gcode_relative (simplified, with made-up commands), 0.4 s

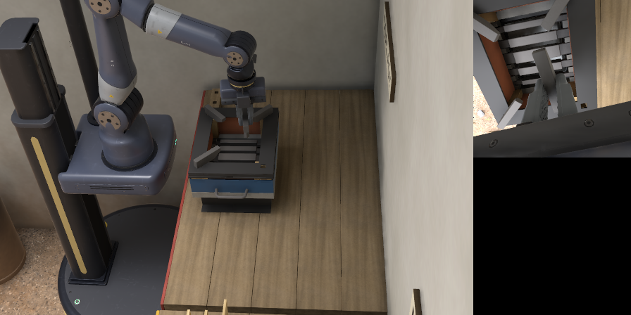R 419 -69 243, -1 1 -100, 99 13 -1, 14. Base. Camera 641 -1453 1465, -13 71 -69, 99 10 -8

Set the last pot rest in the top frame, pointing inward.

G91 G1 X25.3 Y-58.7 Z-9.5 A-0.4 B-0.2 C27.7 S0.0
